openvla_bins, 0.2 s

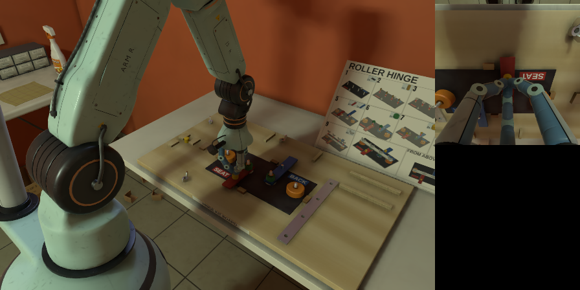R 51 67 914, 4 82 57, -32 -53 79, 0, tips 0 -7 147, 7 4 147, -6 4 148. Base. Camera 650, -4 -82 -57

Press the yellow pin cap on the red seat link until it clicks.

128 131 130 128 128 128 0 128 128 128 128 128 128 128 128 128 128 128 128
